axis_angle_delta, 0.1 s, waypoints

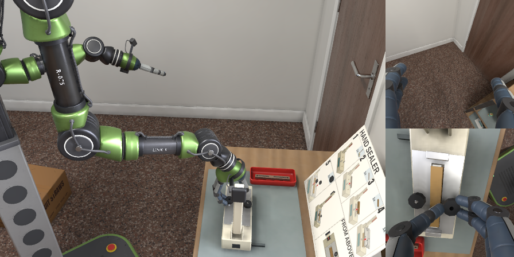R 443 -366 95, 0 -1 -100, -87 49 -1, 16, tips 0 -16 145, 12 17 147, -12 16 146. L 470 206 300, 78 26 -57, 31 -95 0, 126, tips 0 75 145, 12 -74 147, -12 -74 147. Base. Camera -88 -1039 1010, 41 69 -60, 84 -54 -3

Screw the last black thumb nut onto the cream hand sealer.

right position: 0.0 0.0 -0.8; rotation: 0.93 -0.37 0.00 0.4; gripper: 0.1; thumb: 0.0 0.9 -0.3; index: 0.0 -0.8 -0.2; middle: 0.0 -0.7 -0.2
left position: 0.0 0.0 0.0; rotation: 0.35 -0.94 0.02 0.1; index: 0.0 0.0 0.0
base: 0.0 0.0 0.0
